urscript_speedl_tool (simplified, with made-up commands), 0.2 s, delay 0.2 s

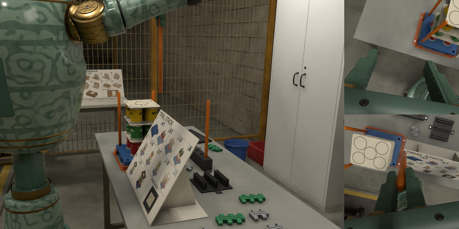R -45 -46 1327, 13 98 12, 69 0 -72, 13. L -464 82 1575, 51 83 22, 39 0 -92, 66. Base. Camera 563, 0 23 97, 100 -1 0

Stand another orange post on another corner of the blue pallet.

right: speedl(in_tool([-0.149, -0.107, 0.149, -0.04, -0.01, 0.27]), a=5)
right: rq_move(255)
left: speedl(in_tool([0.000, 0.000, 0.000, 0.00, 0.00, 0.00]), a=5)
left: rq_move(101)
set_base([0.000, 0.000, 0.00])
